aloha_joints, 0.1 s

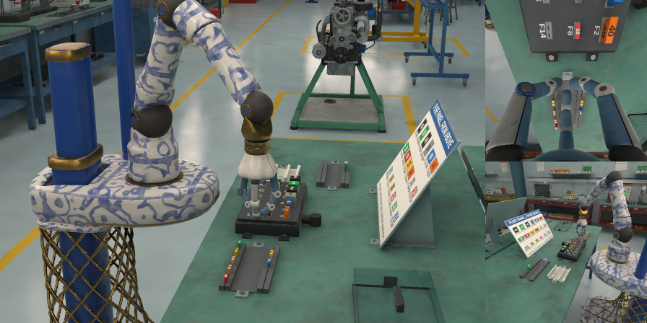R joints 44 21 9 115 -4 44 -3, 390 -237 82, 1 1 -100, 87 -49 1, 13, tips 0 -15 146, 12 8 146, -12 8 145. Torso joints 525. Base. Camera 630 -1707 705, -18 93 -32, 98 18 -1
[0.769, 0.361, 0.163, 2.005, -0.066, 0.776, -0.056, 0.09, 0.000, -0.015, 0.146, 0.012, 0.008, 0.146, -0.012, 0.008, 0.145, 0.525, 0.000, 0.000, 0.000]

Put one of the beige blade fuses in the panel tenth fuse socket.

[0.861, 0.419, 0.151, 1.927, -0.075, 0.795, -0.157, 0.07, 0.000, -0.013, 0.145, 0.009, 0.006, 0.145, -0.010, 0.006, 0.144, 0.525, 0.000, 0.000, 0.000]
